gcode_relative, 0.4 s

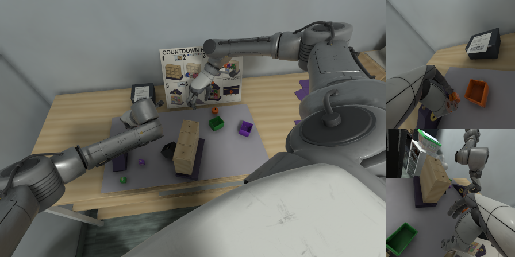R 576 -384 143, 0 0 -100, -3 100 0, 60, tips 12 12 134, 26 88 135, 7 89 135, -11 44 71. L 641 -89 87, 1 1 -100, -90 -43 -1, 8, tips 16 -33 134, 17 -66 135, 7 -47 71, -11 -45 62. Base. Head -33 55. Camera 117 -43 757, 47 -31 -82, -55 -84 0

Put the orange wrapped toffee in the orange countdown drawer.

T2 G91 G1 X16.0 Y-33.0 Z5.7 A0.0 B0.1 C-31.7 S0.0
T2 M100 (thumb) 0.2 -0.9 0.1
T2 M100 (middle) 0.1 -1.1 -2.2
T2 M100 (ring) 0.0 -0.8 -1.0
